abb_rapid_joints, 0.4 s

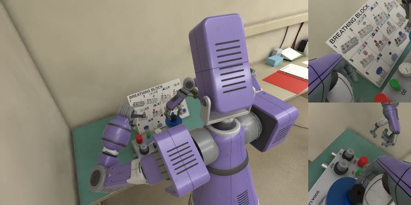R joints 99 45 -98 105 107 -50 -33, 413 -60 196, -2 -1 -100, 10 99 -1, 43, tips 14 18 125, 24 75 125, 6 75 125, -10 40 66. L joints 44 46 -26 122 51 -86 22, 441 182 212, 0 0 -100, -92 39 0, 19, tips 17 -23 107, 17 -70 108, 6 -44 74, -10 -40 66. Torso joints 530. Base. Camera -256 347 910, 73 -31 -61, -43 -90 -7
T_ROB_R: MoveAbsJ [98.7,45.4,-98.2,104.8,107.1,-49.7,-33.0], vmax, fine, tool0;
T_ROB_R: g_MoveTo 42.7;
T_ROB_R: Set_thumb [14.4,17.7,124.5];
T_ROB_R: Set_index [23.7,75.4,125.3];
T_ROB_R: Set_middle [6.5,75.5,125.1];
T_ROB_R: Set_ring [-9.9,40.4,65.7];
T_ROB_L: MoveAbsJ [43.8,46.1,-26.2,122.0,50.6,-86.4,21.6], vmax, fine, tool0;
T_ROB_L: g_MoveTo 19.3;
T_ROB_L: Set_thumb [16.8,-22.8,106.7];
T_ROB_L: Set_index [16.9,-70.4,108.1];
T_ROB_L: Set_middle [6.5,-43.6,74.1];
T_ROB_L: Set_ring [-10.0,-40.4,66.1];
Set_torso [530.0];
Set_base [0.0,0.0,0.0];

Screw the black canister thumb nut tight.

T_ROB_R: MoveAbsJ [93.5,30.6,-89.8,81.6,121.9,-83.2,-85.5], vmax, fine, tool0;
T_ROB_R: Set_thumb [14.5,17.6,124.5];
T_ROB_R: Set_index [23.7,75.8,125.3];
T_ROB_R: Set_middle [6.4,74.9,125.0];
T_ROB_R: Set_ring [-9.9,40.1,65.3];
T_ROB_L: MoveAbsJ [43.8,46.1,-26.2,122.1,50.6,-86.4,21.7], vmax, fine, tool0;
T_ROB_L: g_MoveTo 19.8;
T_ROB_L: Set_thumb [16.8,-22.1,106.5];
T_ROB_L: Set_index [16.9,-70.5,108.0];
T_ROB_L: Set_middle [6.5,-44.0,73.6];
T_ROB_L: Set_ring [-10.0,-40.4,65.6];
Set_base [-0.1,0.0,0.0];
